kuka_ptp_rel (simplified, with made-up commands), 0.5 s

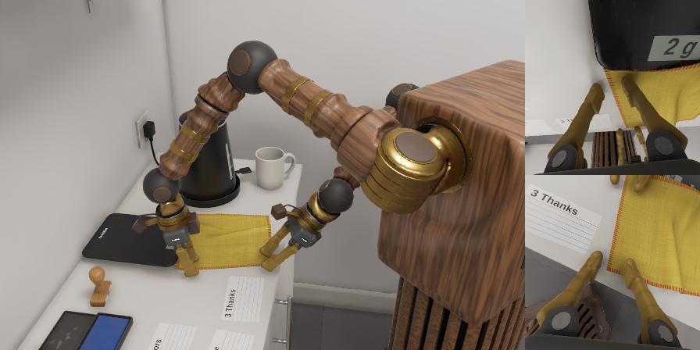R joints 78 -18 64 87 34 48 -105, 328 274 750, 34 58 -74, 86 -51 0, 32. L joints 111 8 -33 91 53 -47 -8, 412 423 748, -10 -18 -98, 86 -51 0, 30. Torso joints 334. Camera -389 796 1503, 70 -49 -52, -58 -82 0

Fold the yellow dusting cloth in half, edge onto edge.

R: PTP_REL {A1 0.77, A2 0.21, A3 0.34, A4 0.79, A5 0.47, A6 0.30, A7 0.07}
R: GRIP(32.2)
L: PTP_REL {A1 0.90, A2 -0.24, A3 -0.20, A4 0.84, A5 -0.23, A6 -0.04, A7 -0.02}
L: GRIP(30.1)
